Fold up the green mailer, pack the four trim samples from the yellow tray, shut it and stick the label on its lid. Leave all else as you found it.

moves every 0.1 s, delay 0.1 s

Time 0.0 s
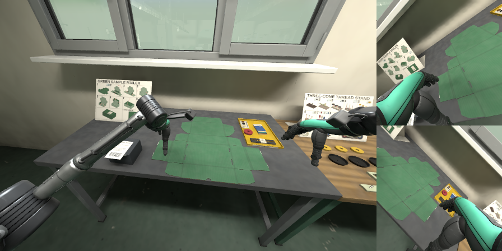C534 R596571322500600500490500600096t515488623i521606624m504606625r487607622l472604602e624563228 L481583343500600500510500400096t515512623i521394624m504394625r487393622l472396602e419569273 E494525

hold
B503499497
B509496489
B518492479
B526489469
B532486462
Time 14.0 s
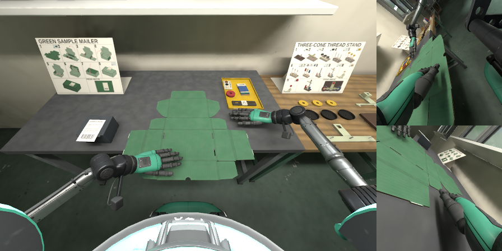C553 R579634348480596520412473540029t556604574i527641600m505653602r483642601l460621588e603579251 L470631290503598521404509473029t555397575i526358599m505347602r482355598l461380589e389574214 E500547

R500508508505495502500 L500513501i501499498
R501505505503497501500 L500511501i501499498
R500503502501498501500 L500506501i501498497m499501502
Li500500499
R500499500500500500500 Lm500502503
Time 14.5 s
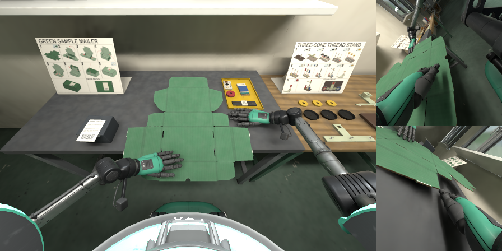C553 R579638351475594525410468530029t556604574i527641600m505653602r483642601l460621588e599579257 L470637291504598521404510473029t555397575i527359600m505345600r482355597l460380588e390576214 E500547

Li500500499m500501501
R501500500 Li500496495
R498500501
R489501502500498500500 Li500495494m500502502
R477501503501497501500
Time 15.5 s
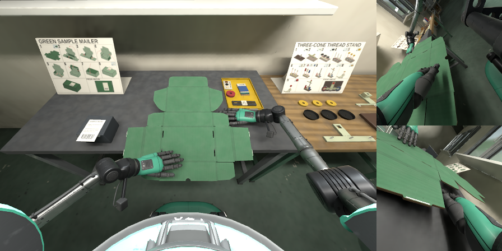C553 R560639354469592524409464521029t556604574i527641600m505653602r483642601l460621588e591582261 L470637291504598522404510473029t555397575i526359600m505346601r482355597l460379588e390576214 E500547

R445501510501490502500
R448501509501489503500 Li500500499
R455501509501491502500 L499500500i501496495
R465501506500493502500 L499495500e501501499
R475500505500495501500 L500489500m500503503
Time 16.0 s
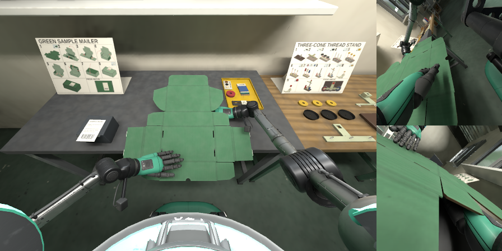C553 R534640359462591519408461505029t556604574i527641600m505653602r483642601l460621588e577580273 L470637291504598522404510473028t555397575i526362603m504346602r482355598l460379588e390576214 E500547

R487500502 L500485501i500496495
L501485501499500500500m500501500l500501500
L502487503496495499500m500498498
L504489505492490498500l500498497
L504490507490486497500m500498498
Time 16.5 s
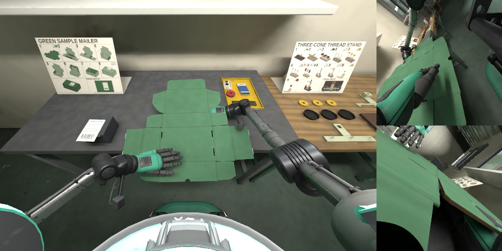C553 R527640360461590517408460501029t556604574i527641600m505653602r483642601l460621588e572578277 L470631291504598520405509471028t555397575i526359601m504349604r482355598l461381590e390575215 E500547

L505491508490486497500
L505491509491485498500l499497496
L506492511492485499500l499497496
L507494514494484501500
L509496516495484504500
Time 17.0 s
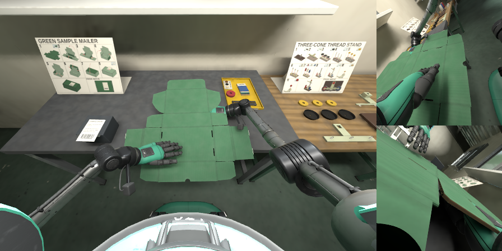C553 R527640360461590517408460501029t556604574i527641600m505653602r483642601l460621588e572578277 L473626295505600504415506447029t555397575i526359601m504347602r482355598l461380589e397583216 E500547

L509496517496484505500
L509496517497484505500
L509502514497484504500
L509508510496485504500
L505512505497490503500
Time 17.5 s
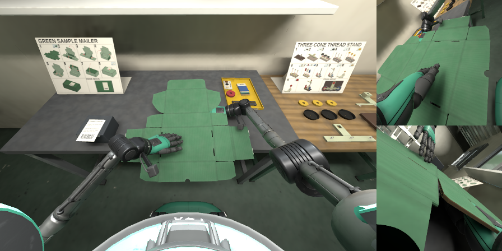C553 R527640360461590517408460501029t556604574i527641600m505653602r483642601l460621588e572578277 L477625302498600497433496426029t555397575i526359601m505347602r482355598l461379588e409592223 E500547

L500513501
L497515500
L496517499m495502503
L495518499
L495519499i500498497m494503505
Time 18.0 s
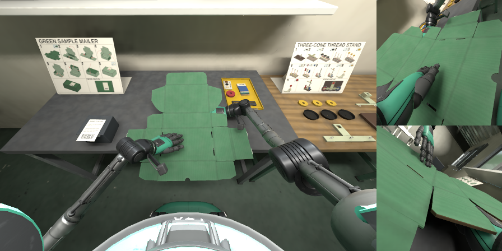C553 R527640360460590517408460501029t556604574i527641600m505653602r483642601l460621588e572578278 L478629304498600498439498420031t555397575i526358599m508343597r482353595l461379588e412594221 E500547

Li501499497m493505506r500503503
Lm492506507r500504504
L497510499m492507508r500504505
Li500503502m492507509r500503504
Li501501499m492510512
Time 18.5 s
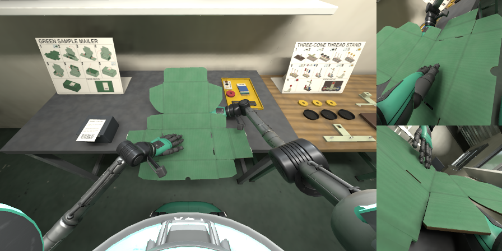C553 R527640360461590518408460501029t556604574i527641600m505653602r483642601l460621588e572578278 L478631304499600500439499421033t555397575i526356596m507342596r482353595l460379588e411593220 E500547

Li501504502m492511513r500505505
Li502500497m491511513r500505505
Li502501498m491512513
R500498501 Li502500497m491513513r501504505l500501501
R495494501498498499500 Li500501501r501505505l500498497
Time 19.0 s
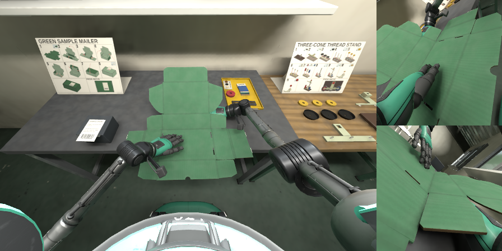C553 R527640360461590518408460501029t556604574i527641600m505653602r483642601l460621588e572578277 L478631304499600500439499421032t555397575i527357595m506343597r481355597l460379588e411593220 E500547

R490488501496495499500 Li499501503m492514514
R485483500494494499500 Li499500502r502504505
R485482497493494498500 Li499501503
R487482492492495498500t499501499
R489482487491496498500 L496510498494499504500i499500501m492514514r503504504
